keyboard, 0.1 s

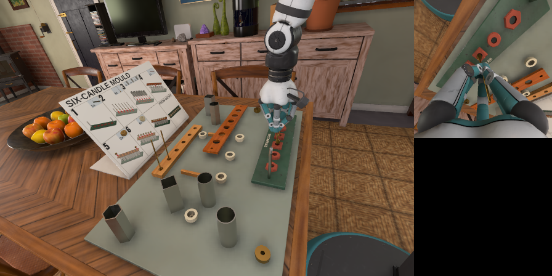R 172 349 544, 0 100 0, -81 0 58, 0, tips 0 -8 148, 6 -4 150, 4 6 151, -5 6 151, -9 -3 149. Base. Camera 455, -7 56 83, 99 12 0

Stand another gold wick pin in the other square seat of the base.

> f1
